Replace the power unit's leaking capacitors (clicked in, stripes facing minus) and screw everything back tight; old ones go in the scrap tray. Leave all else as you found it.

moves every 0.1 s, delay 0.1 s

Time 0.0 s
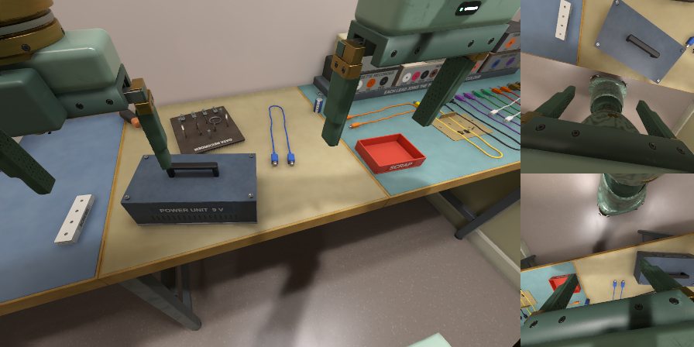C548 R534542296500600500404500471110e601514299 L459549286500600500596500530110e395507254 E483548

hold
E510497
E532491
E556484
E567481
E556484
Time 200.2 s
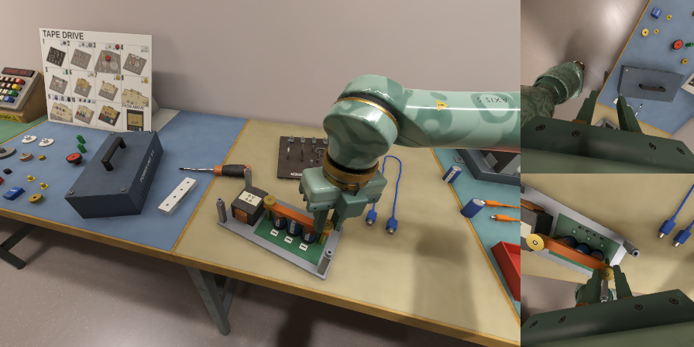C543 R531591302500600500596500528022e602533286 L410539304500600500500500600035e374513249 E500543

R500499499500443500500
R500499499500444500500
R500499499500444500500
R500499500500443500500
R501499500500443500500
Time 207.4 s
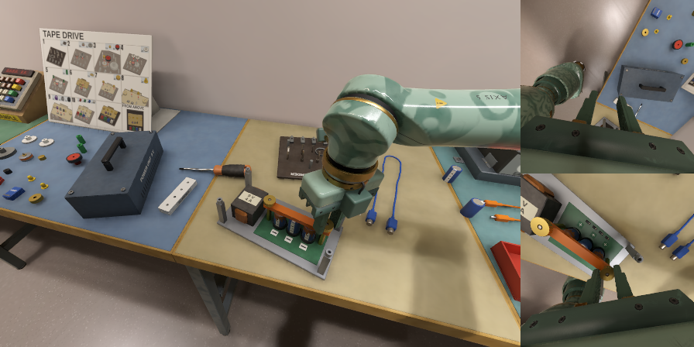C543 R531591302500600500588500548023e601531286 L410539304500600500500500600035e374513249 E500543

R500499500500444500500
R500499500500443500500
R500499500500443500500
R500499500501444500500
R500499500501444500500
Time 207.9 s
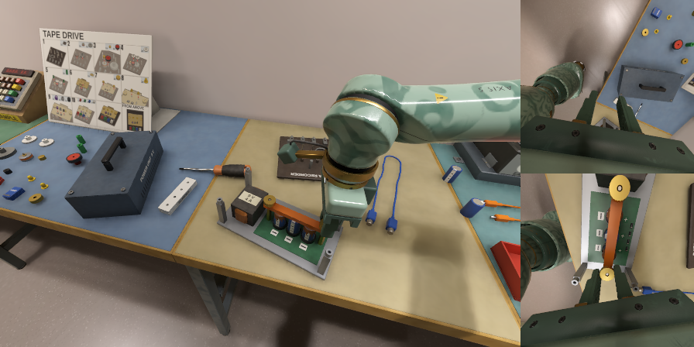C543 R531591302500600500505500600023e601527285 L410539304500600500500500600035e374513249 E500543

R500499500500443500500
R500499500500443500500e498489498
R500499500500444500500
R500499500501444500500
R500499500501443500500
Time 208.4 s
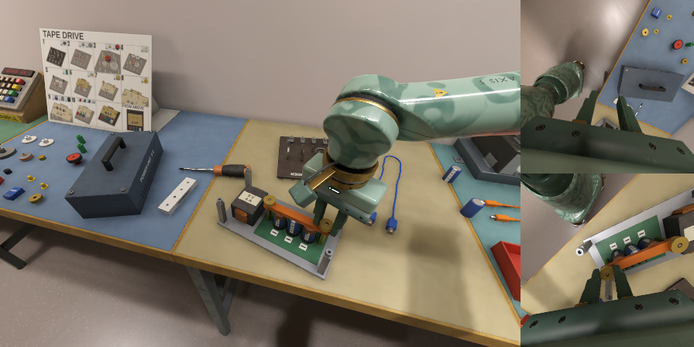C543 R531591302500600500418500557023e600522285 L410539304500600500500500600035e374513249 E500543

R500499500500443500500
R500499500500450500500
R500499500500461500500
R500499500500474500510
R500499500500488500508
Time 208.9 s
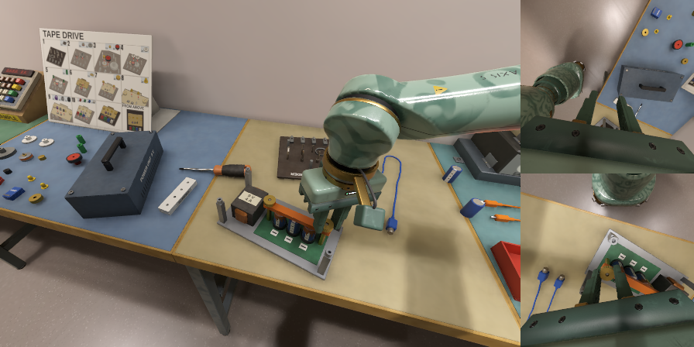C543 R531591302500600500403500476023e599519284 L410539304500600500500500600035e374513249 E500543

hold
hold
R500500499500506500500
R500500499500517500500
R500500499500531500500
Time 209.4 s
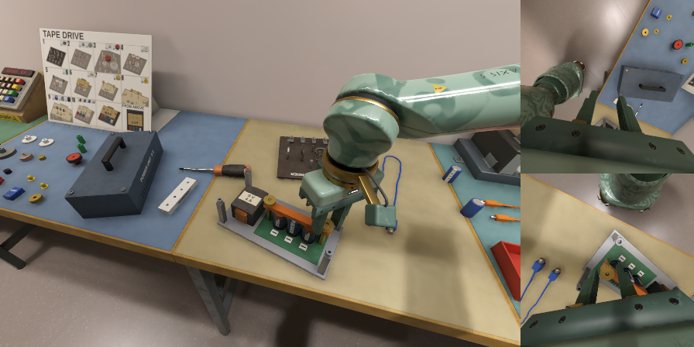C543 R531591302500600500407500463031e599519284 L410539304500600500500500600035e374513249 E500543

R500499500500545500500
R500499500500554500500
R501499500500556500500
R500500499500556500500
R500500499500557500500
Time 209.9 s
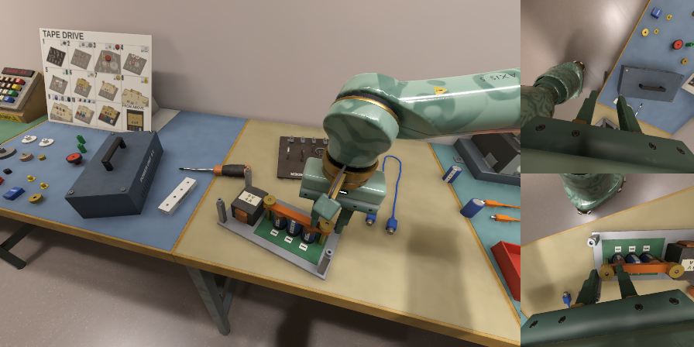C543 R531591302500600500408500540031e600521284 L410539304500600500500500600035e374513249 E500543

R500500499500557500500
R501500499500556500500
R500499500500556500500
R500500499500557500500
R500500500500557500500
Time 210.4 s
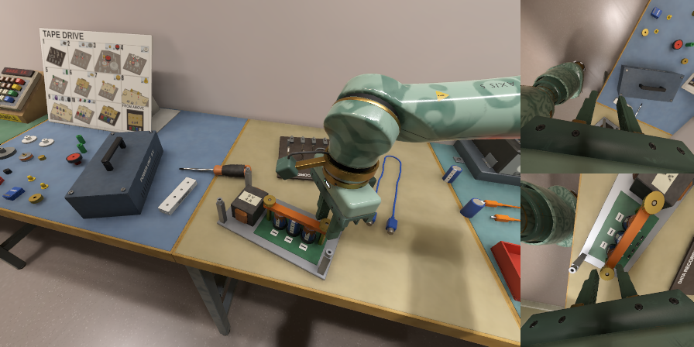C543 R531591302500600500486500599031e601526285 L410539304500600500500500600035e374513249 E500543

R500500499500556500500e501506501
R500499500500556500500
R500499499500556500500
R500500499500557500500
R500500499500557500500
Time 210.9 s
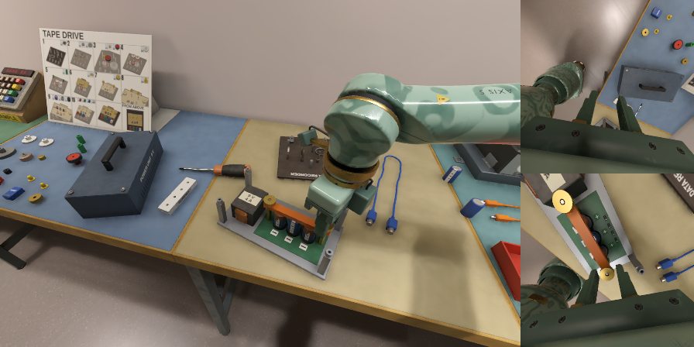C543 R531591302500600500577500564031e601530286 L410539304501600500500500600035e374513249 E500543

R500500500500556500500
R500499500500556500500
R500500499500556500500
R500500499500556500500
R500500499499557500500
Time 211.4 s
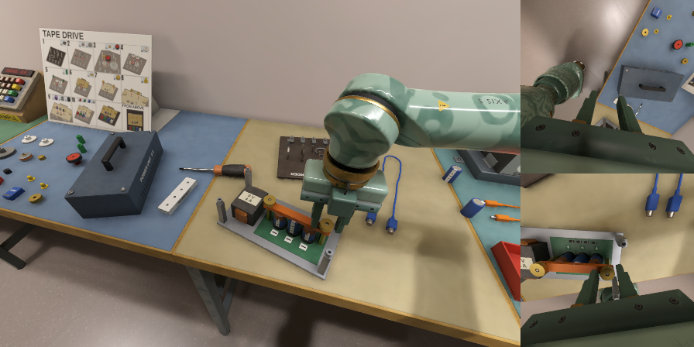C543 R531591302499600500595501468031e602535286 L410539304500600500500500600035e374513249 E500543

R500500500499557500500
R500500500500556500500
R500499499500556499500
R500499499500550500500
R500500499500540500500
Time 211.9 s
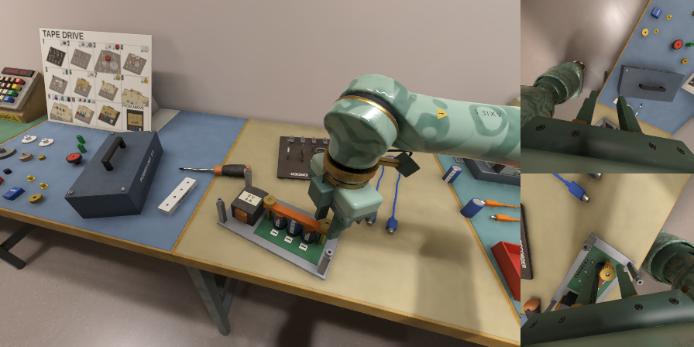C543 R531591302500600500522500402031e601542287 L410539304500600500500500600035e374513249 E500543

R501500499500525500500
R500500499500511500500
R500499500
hold
hold
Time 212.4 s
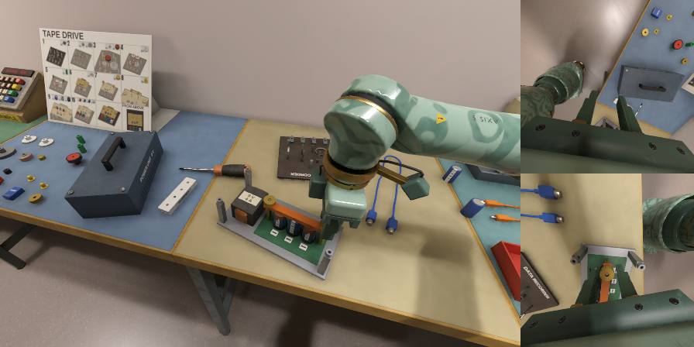C543 R531591302500600500482500402031e601545287 L410539304500600500500500600035e374513249 E500543

R500500499500500500493
hold
R500500499500500500493
hold
R500500499500494500500
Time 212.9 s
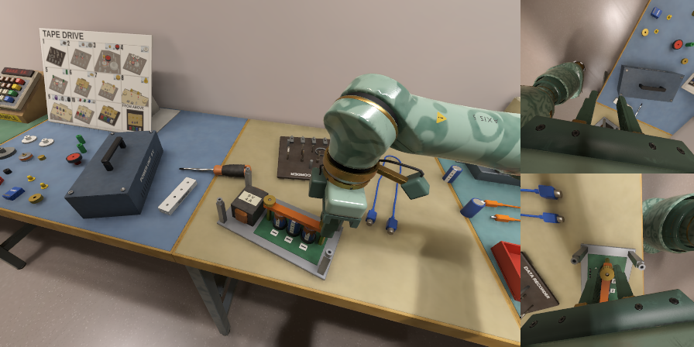C543 R531591302500600500482500402024e601545287 L410539304500600500500500600035e374513249 E500543

R500500499500483500500
R500500500500469500500
R500500500500455500500
R500500500500447500500
R500500499500444500500
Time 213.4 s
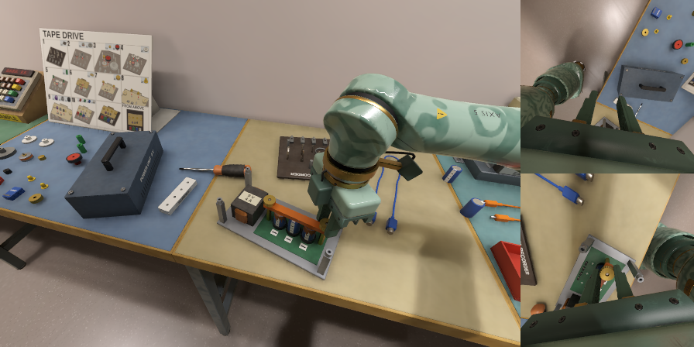C543 R531591302499600500533500405024e601542287 L410539304500600500500500600035e374513249 E500543

R500500499500443500500
R500500499500443500500
R500500500501444500500
R500500500501444500500
R500500500501444500500
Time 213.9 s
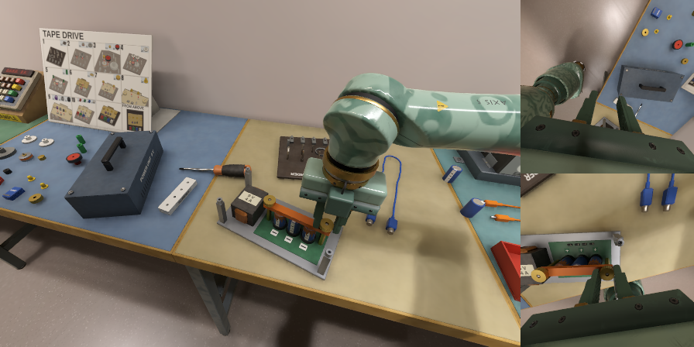C543 R531591302500600500598500478024e602535287 L410539304500600500500500600035e374513249 E500543

R500499500500443500500
R500499500500443500500
R500500500500444500500
R500499500501444500500
R500499500501443501500
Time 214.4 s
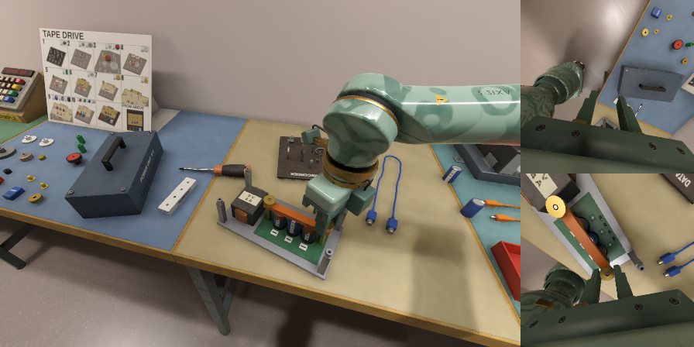C543 R531591302500600499577500564024e601530286 L410539304500600500500500600035e374513249 E500543

R500499500500443500500
R500499500500444500500
R500499500500444500500
R500499500501443500500
R500499500501443500500
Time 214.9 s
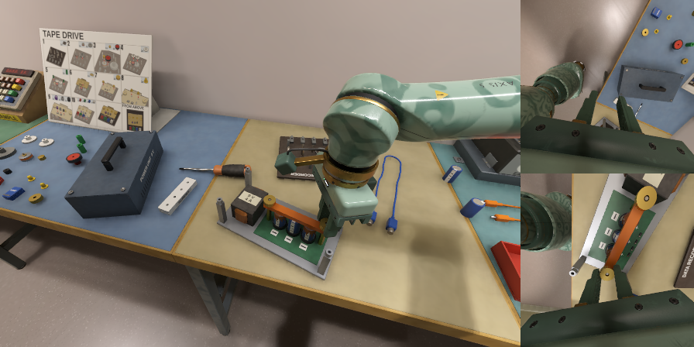C543 R531591302500600500475500597024e601525285 L410539304500600500500500600035e374513249 E500543

R500499500500444500500
R500499500500444500500
R500499500500443500500e498490498
R500499500500443500500
R500499500500444500500
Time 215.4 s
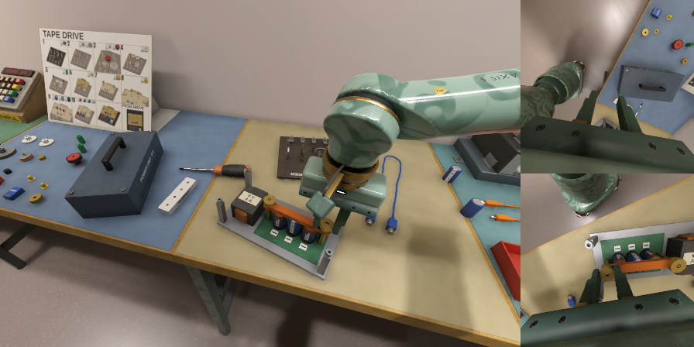C543 R531591302500600500404500529024e600521284 L410539304500600500500500600035e374513249 E500543

R500499500500450500500
R500499500501460500500
R500500500501474500510
R500500500500488500508
hold
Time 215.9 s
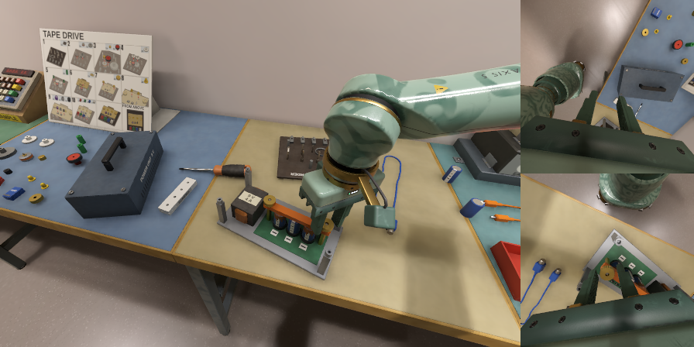C543 R531591302500600500408500460034e599518284 L410539304500600500500500600035e374513249 E500543

hold
R500499499500507500500
R500499499500518500500
R500500500500531500500
R500500500500545500500
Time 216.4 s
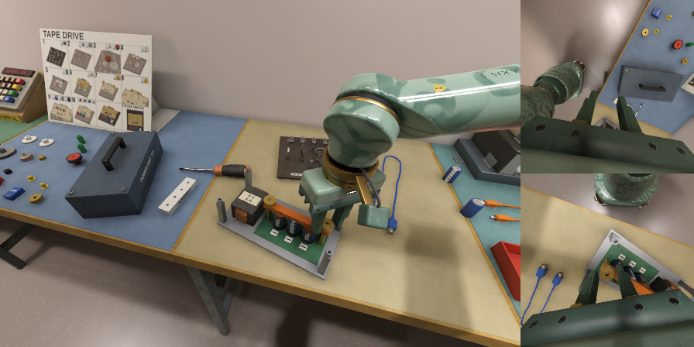C543 R531591302500600500405500470032e599519284 L410539304500600500500500600035e374513249 E500543

R500500499500553500500
R501499499500556500500
R500499499500556500500
R500500500500557500500
R500500500500557500500
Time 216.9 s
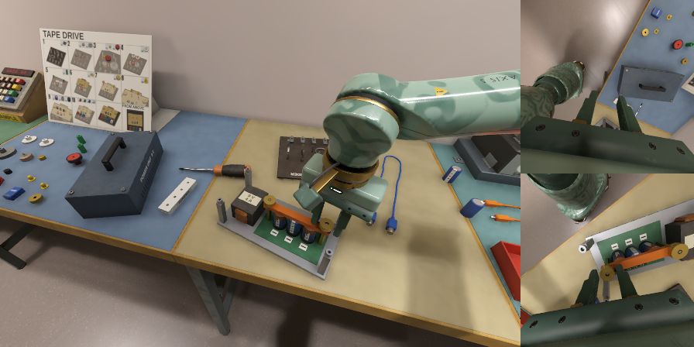C543 R531591302500600500424500565032e600522285 L410539304500600500500500600035e374513249 E500543

R501500499500556500500
R500500499500556500500
R500500499500557500500
R500499500500557500500e501506501
R500499499500556500500
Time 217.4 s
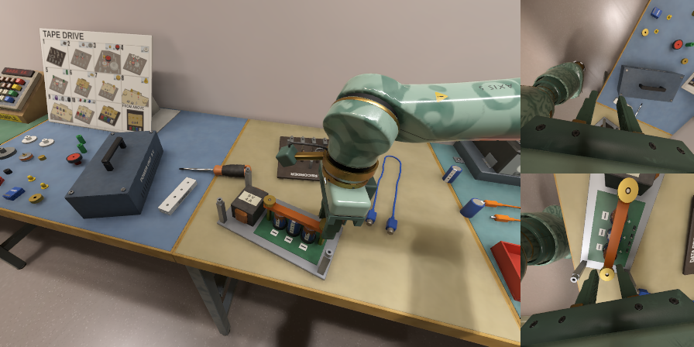C543 R531591302500600500517500599032e601526285 L410539304500600500500500600035e374513249 E500543

R500500500500556500500
R500500500500556500500
R500500499500557500500
R500500499500557500500
R500499499500556500500
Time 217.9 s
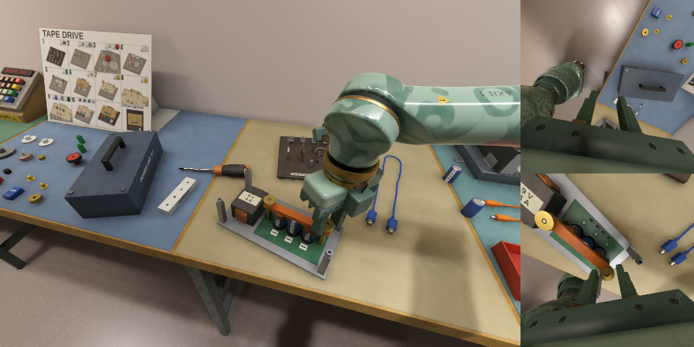C543 R531590302499600500593501537032e601530286 L410539304500600500500500600035e374513248 E500543

R500499500500556500500
R500500499500556499500
R500500499500556500500
R500500500500556500500
R501500500500557500500
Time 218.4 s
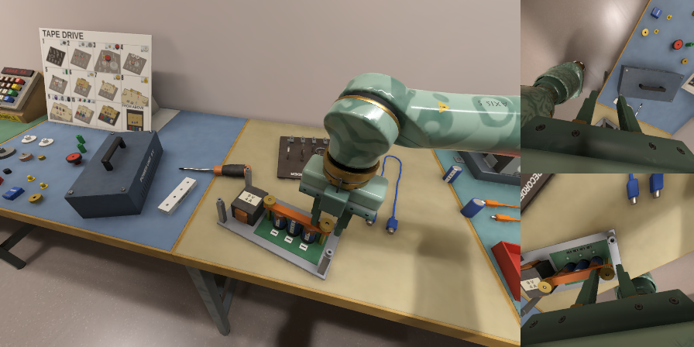C543 R531590302499600500581501441032e602536286 L410539304501600500500500600035e374513248 E500543

R500500499499557500500
R500499499499556500500
R500500499500550500500
R500500499500540500500
R500500499500525500500
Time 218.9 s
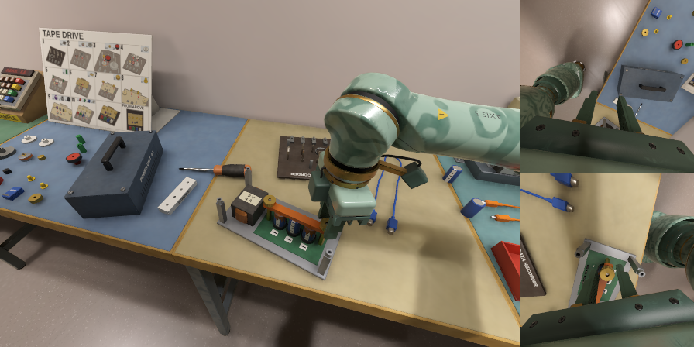C543 R531591301499600500498500400032e602543287 L410539304500600500500500600035e374513248 E500543

R500499500500511500500
hold
hold
hold
R500500499500500500493
hold
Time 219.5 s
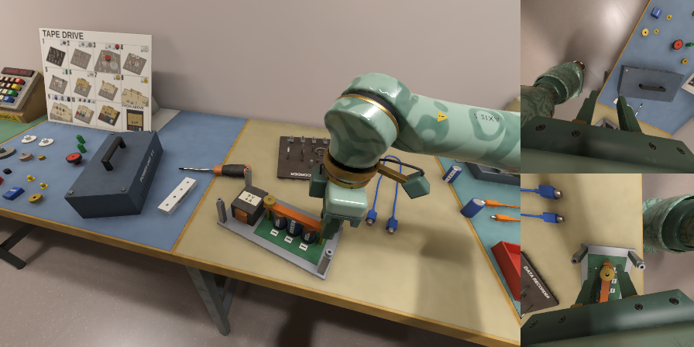C543 R531590302499600500482500402032e601544287 L410539304500600500500500600035e374513248 E500543

hold
R500499500500500500493
hold
hold
R500499500500494500500
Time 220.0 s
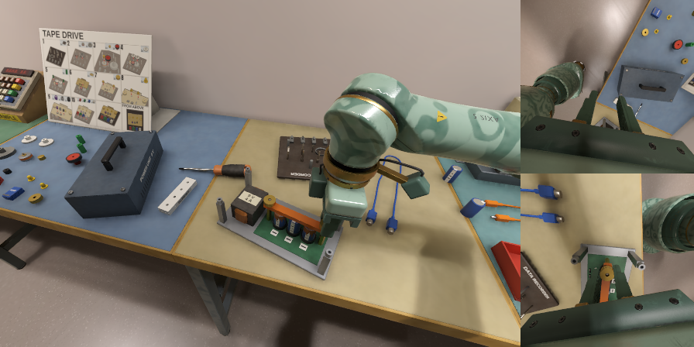C543 R531590302499600500482500402022e601544287 L410539304500600500500500600035e374513248 E500543

R500499500500483500493
R500499500500469500504
R500499500500455500500
R500499500501447500500
R500499500501444500500
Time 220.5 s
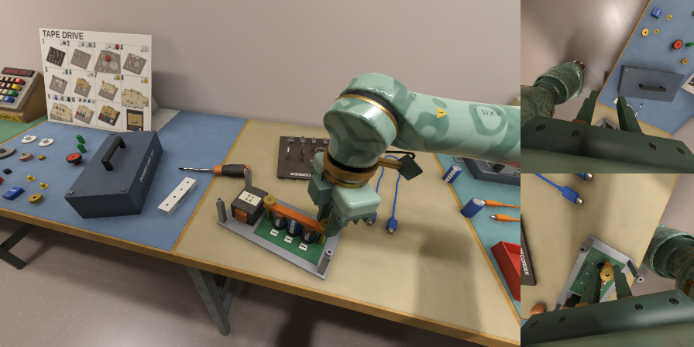C543 R531590302500600500533500405022e601541287 L410539304500600500500500600035e374513249 E500543

R500499500501443500500
R500499500501443500500
R500499500501444500500
R500499500501444500500
R500499500500444500500
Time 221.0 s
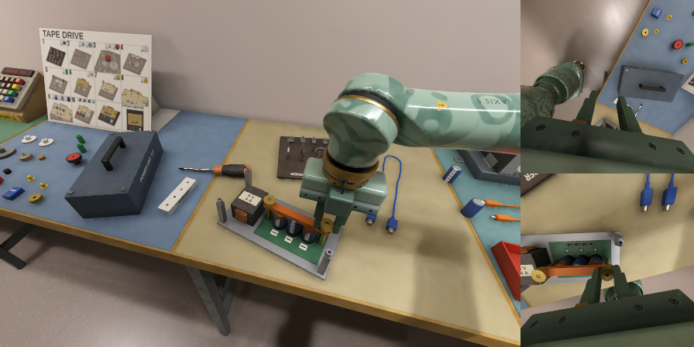C543 R531590302500600500598500478022e602535287 L410539304500600500500500600035e374513249 E500543

R500499500500443500500
R500499500501443501500
R500499500501444501500
R500499500500444500500
R500499500500443500500
